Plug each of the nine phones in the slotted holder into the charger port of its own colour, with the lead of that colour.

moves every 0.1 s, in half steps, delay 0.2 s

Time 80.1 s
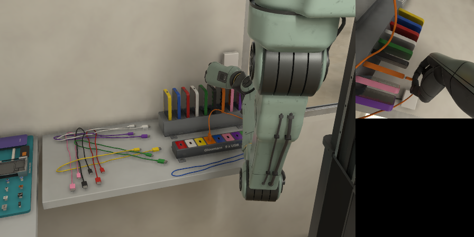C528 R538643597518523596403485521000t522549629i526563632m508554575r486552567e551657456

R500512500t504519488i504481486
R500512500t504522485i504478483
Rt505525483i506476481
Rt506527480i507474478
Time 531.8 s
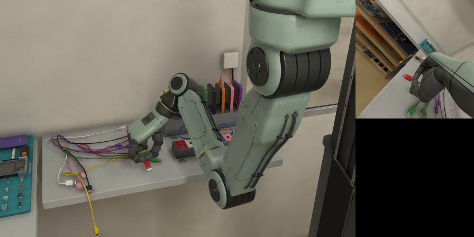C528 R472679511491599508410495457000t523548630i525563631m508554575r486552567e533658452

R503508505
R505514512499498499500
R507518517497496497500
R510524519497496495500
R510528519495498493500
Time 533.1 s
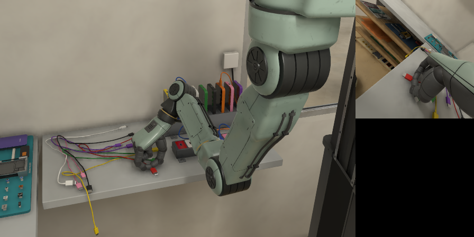C528 R476691518499600499411498454000t523548630i526563631m508554575r486552567e531654460

Rt502515491
Rt501511493i502490493m500499502r500499502
Rt500499497i500502497m500498508r500497507
Rt499489499i497512499m500500509r500499509
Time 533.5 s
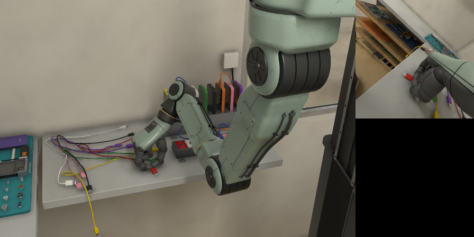C528 R476691518499600498411498454000t523548630i526563631m508554575r486552567e531654460

R500498500t498487500i495514499m500500512r500500508
R500494500t499488501i497513501m500500507r500499507
R499486501499500499500t500495500i499505500m500499505
R498476506497502497500t500499500
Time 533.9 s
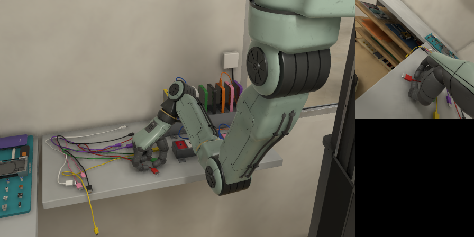C528 R476691518499600498411498454007t523538629i524575630m508553587r486550576e531654460

R495468517499508499500
R490464529500514497500i500499500
R484460545503524497500
R481460558507534498500
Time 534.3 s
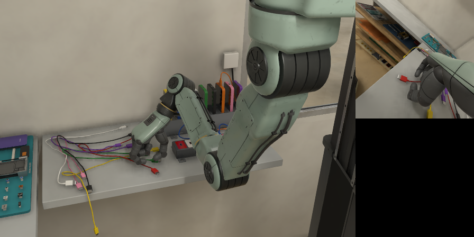C528 R476685521500600497409499458010t523535629i524578630m508552590r486548580e530653463

R480466571511542499500
R476472581517548502500
R475478585520552502500
R477484589520552502500
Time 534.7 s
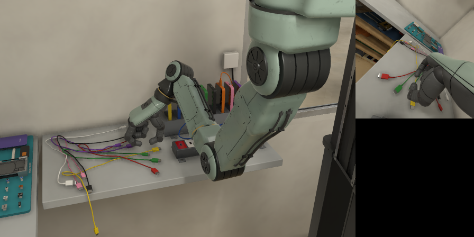C528 R471677535502600502401502484010t522535629i524577630m508552590r486548580e528649468

R478492591520550502500
R481498590518546500500
R485506589515542498500
R492514584513536498500
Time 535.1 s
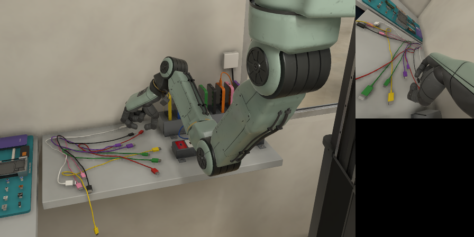C528 R466675556505599514403501523010t522535629i524577630m508552590r486548580e526647471

R496522574510528498500
R499526561507522498500
R504526544506514500500
R506522529506508500500
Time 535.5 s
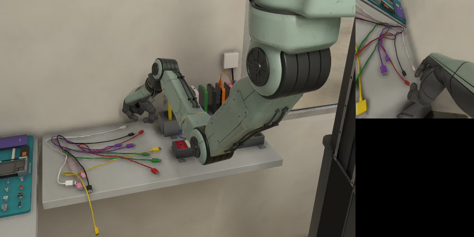C528 R465678574511598519412501547010t522535629i524577630m508552590r486548580e522642476

R505518515
R502512507
R501506501
R501502501
